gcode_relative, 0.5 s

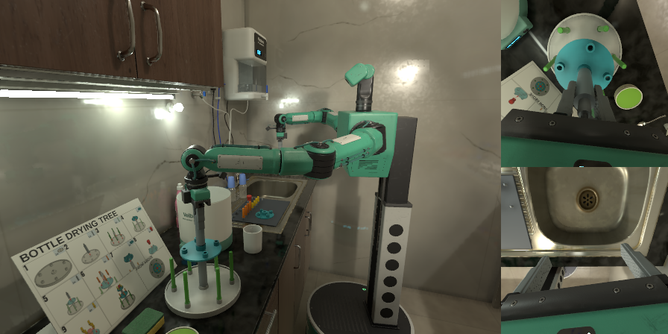R 476 -450 289, 0 0 -100, -1 -100 0, 110. L 671 661 244, 0 0 -100, -60 80 0, 27. Base. Camera 382 1402 609, 16 -96 -23, -99 -16 -2

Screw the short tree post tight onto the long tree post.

T2 G91 G1 X0.0 Y0.0 Z0.0 A0.1 B0.0 C-0.5 S41.8
